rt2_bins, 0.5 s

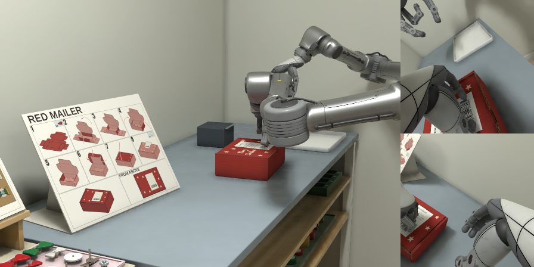R 567 -250 971, -4 26 -97, 99 12 0, 43, tips 14 21 134, 26 80 135, 7 80 135, -11 43 72. L 576 -51 841, 0 0 -100, -5 100 0, 25, tips 15 -22 123, 16 -80 124, 7 -47 81, -11 -44 72. Camera 222 1728 1259, 30 -93 -21, -95 -31 0

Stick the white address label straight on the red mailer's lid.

0 128 128 128 128 128 128 150 128 128 128 128 128 128 128 128 128 128 128 128 137 185 173 127 128 158 170 127 130 130 128 127 129 128 128 128 128 128 128
